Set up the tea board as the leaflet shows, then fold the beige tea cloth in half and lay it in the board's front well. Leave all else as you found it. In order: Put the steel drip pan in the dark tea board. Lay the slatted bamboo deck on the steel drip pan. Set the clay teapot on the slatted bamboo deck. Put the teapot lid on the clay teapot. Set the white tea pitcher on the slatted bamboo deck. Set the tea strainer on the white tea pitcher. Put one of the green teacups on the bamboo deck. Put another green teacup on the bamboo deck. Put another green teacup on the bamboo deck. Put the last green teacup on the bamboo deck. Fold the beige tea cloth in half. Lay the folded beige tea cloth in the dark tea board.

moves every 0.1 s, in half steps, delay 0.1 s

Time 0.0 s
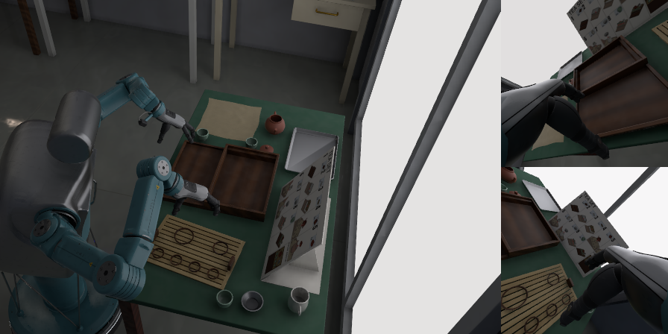C545 R477759459500600500599500514096t515488623i521606624m504606625e439737387 L450783561500600500401500486096t515512623i521394624m504394625e400767618

hold
R498496500 L500496500
R498484500e505502505 L498484500e499494496
R498470500e506498509 L498472498e496484493
R496460499500500498500e500486508 L496460499500500498500e492472491
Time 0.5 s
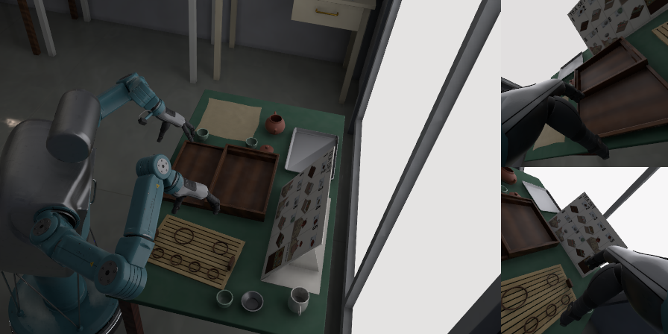C545 R476754459500600500599500514096t515488623i521606624m504606625e440736389 L449778561500600500401500486096t515512623i521394624m504394625e400765617

R496452499e498478511 L498452500e496468491
R498450500e499476513 L500450500e500468488
R500456500e496474511 L500456500e496466489
R500460500e493472507 L498460500e490464492
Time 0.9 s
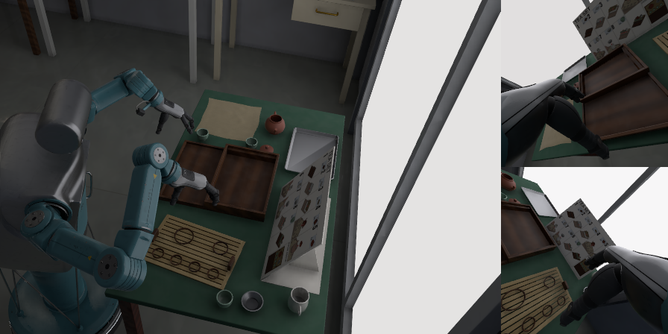C545 R476744458501600500599499514096t515488623i521606624m504606625e439731391 L449768561501600500401501486096t515512623i521394624m504394625e399758615

R500460500e493472507 L500460500e490464492
R500458500e491468506 L502458500e490462492
R500458500e491466506 L500458500e490462492
R500460500e491468508 L500460500e492464491
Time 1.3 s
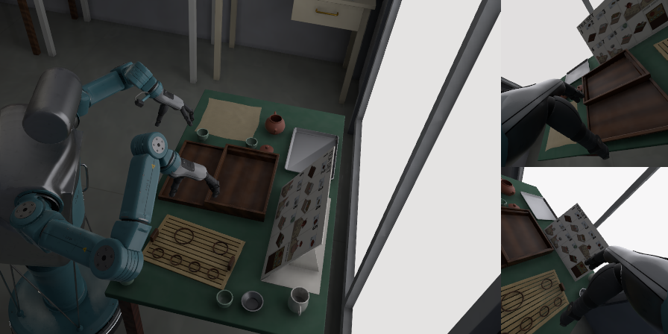C545 R476735458501600500599499514096t515488623i521606624m504606625e438724393 L449759561501600500401501486096t515512623i521394624m504394625e397750613

R502464500e493472506 L500464500e490466492
R502460500e493470507 L500460500e490464492
R500458500e492468510 L500458500e492462491
R500462502e493470507 L500462500e492464491
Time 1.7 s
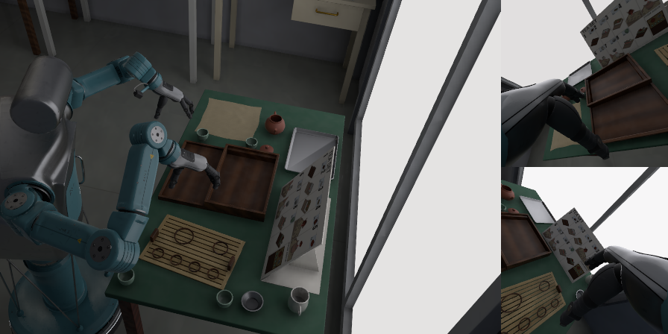C545 R476727458501600500599499514096t515488623i521606624m504606625e436717394 L449751561501600500401501486096t515512623i521394624m504394625e395742612

R502464502e494472509 L502464500e494468491
R502464500e494474509 L502464500e494468491
R502468500e496478509 L502466502e494470491
R502474502e496484509 L502474500500500500500e492476491
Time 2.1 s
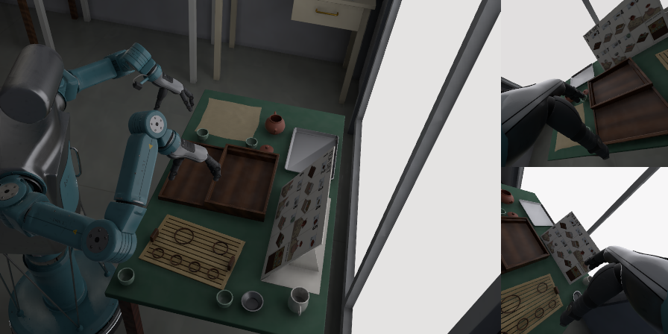C545 R476720458501600500599499514096t515488623i521606624m504606625e435711396 L449743561501600500401501486096t515512623i521394624m504394625e393735610

R504486501500500502500e498494511 L502486500e494486491
Re502504508 Le497496495
R502502500 L500500502500500502500
hold
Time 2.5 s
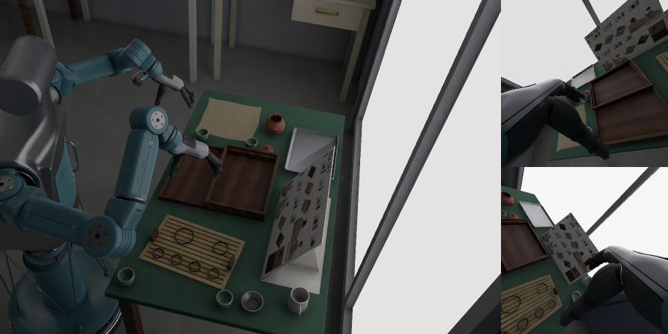C545 R477718459500600500599500514096t515488623i521606624m504606625e435711398 L450742561500600500401500486096t515512623i521394624m504394625e392734609

L500498500
hold
B501501500
B503505498
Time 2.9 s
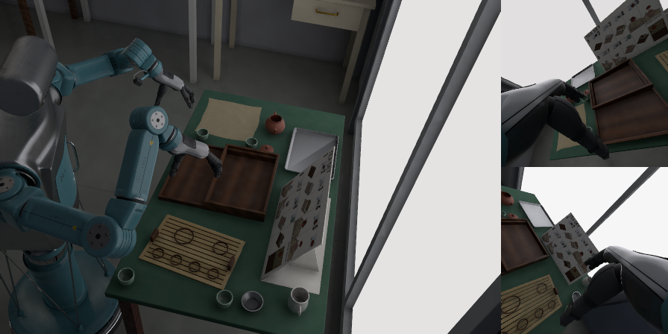C545 R477718459500600500599500514096t515488623i521606624m504606625e435711398 L450742561500600500401500486096t515512623i521394624m504394625e393734609

B507511495
L500500502 B511517493
B515523490
B519528488
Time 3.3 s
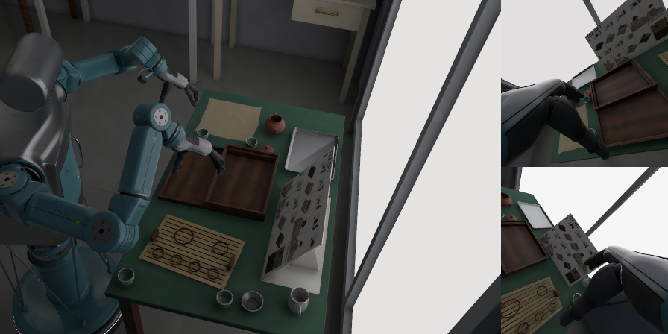C545 R480718463500600500599500512096t515488623i521606624m504606625e437711403 L455742566500600500401500488096t515512623i521394624m504394625e399734615

B522534485
B525539483
B529543482
B532547480
